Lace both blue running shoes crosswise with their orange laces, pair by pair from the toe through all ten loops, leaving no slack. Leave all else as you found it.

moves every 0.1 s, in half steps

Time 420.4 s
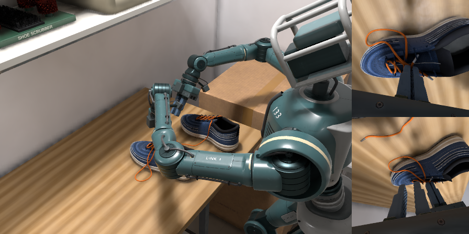C535 R492688523457579457561490421014e586646573 L479702494487599493543500410002e493658424

L502502498484488530500
L504502499484488530500e508478524
L504500499487488528500e507466528
L506500499493492517500
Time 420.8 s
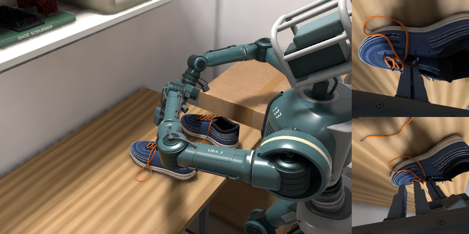C535 R492688523457579457561490421014e586646573 L479703494467592480552500414002e495654429

L508500501497498504500e501482504
L508500501504506491500e495484493
L506502503510512481500e490494478
L504504503515516474500
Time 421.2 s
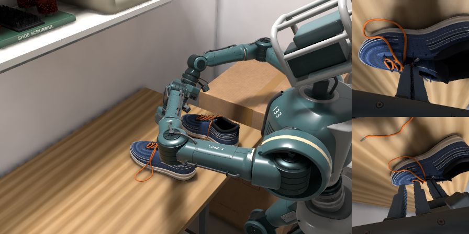C535 R492688523457579457561490421014e586646573 L481703494470594483549500413002e494651428

L504506503515516474500
L504502503509510485500
L502500500503504494500
hold
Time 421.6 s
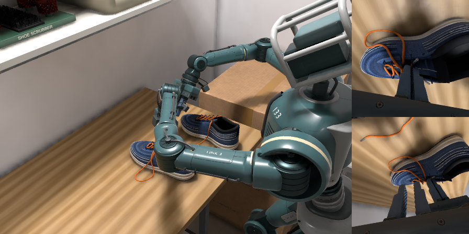C535 R492688523457579457561490421014e586646573 L481703495481598492542501409002e493653424

hold
hold
hold
hold
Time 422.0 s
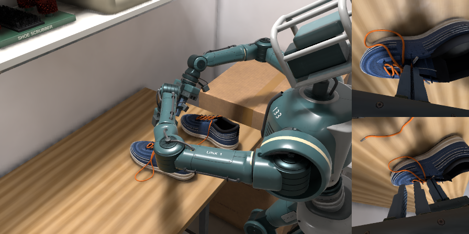C535 R492688523457579457561490421014e586646573 L481703495481598492542501409002e493653423

hold
hold
hold
hold
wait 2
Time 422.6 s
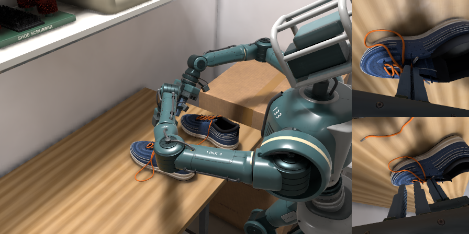C535 R492688523457579457561490421014e586646573 L481703495481598492542501409002e493653423

hold
hold
L500502500500500500510
L500502500500500500506
L500500500
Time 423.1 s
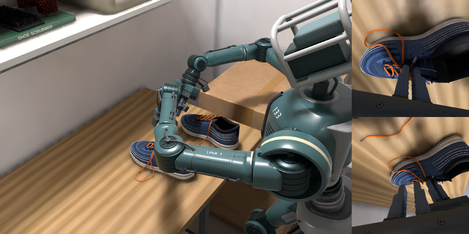C535 R492688523457579457561490421014e586646573 L481704495481598492542501409007e493653423

hold
L500498500
L500490500500502502500
L498482500497506504500
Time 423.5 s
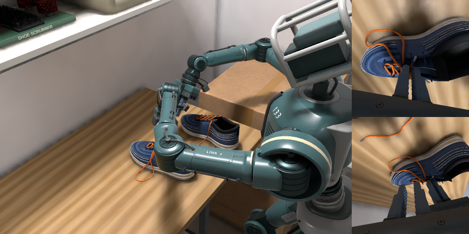C535 R492688523457579457561490421014e586646573 L481702495480598492541501409007e493653423

L490480498494514511500
L486486499493522517504
L492492501494516513500
L498498500
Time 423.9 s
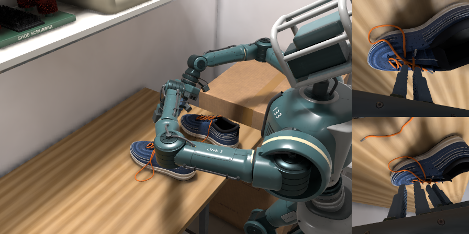C535 R492688523457579457561490421014e586646573 L479700495470595490530500405011e493650424

hold
hold
hold
L491506492503506494503
L484512487503512492500
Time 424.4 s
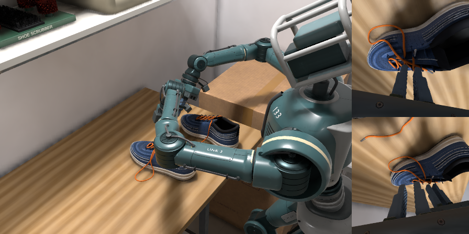C535 R492688523457579457561490421014e586646573 L479700494472595491529500404014e492650423

L488516490503508494495
L496516497
hold
hold
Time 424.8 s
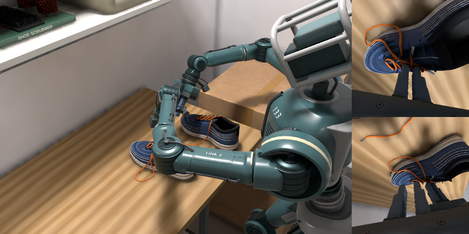C535 R492688523457579457561490421014e586646573 L477703493474596493526500403008e491652420

L502500500500502500492
hold
L500500500500498500500
L500498502499488506500
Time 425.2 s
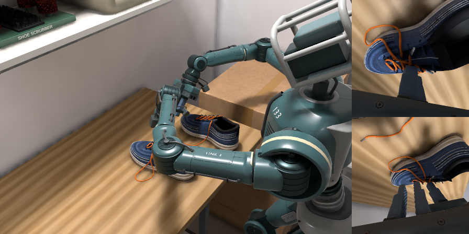C535 R492688523457579457561490421014e586646573 L477703493474596493526500403000e491652421

L501494504496480509500
L509496506497482508500e507488520
L515500507499488504500e505490517
L519500508500494500500e504502509
